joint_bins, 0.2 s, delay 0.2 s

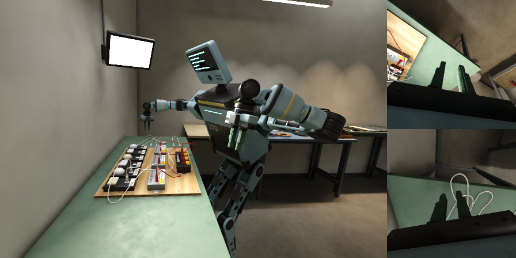R joints -21 84 45 68 87 -87 -114, 328 -748 62, 0 0 -100, -100 5 0, 21. L joints 148 89 -95 127 -81 102 -139, 367 418 244, 20 1 -98, -3 100 0, 27. Torso joints 414. Base. Camera 849 909 443, -51 -83 -21, -86 51 5

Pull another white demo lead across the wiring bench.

121 132 113 128 138 147 137 48 128 128 128 128 128 128 128 62 128 128 128 128
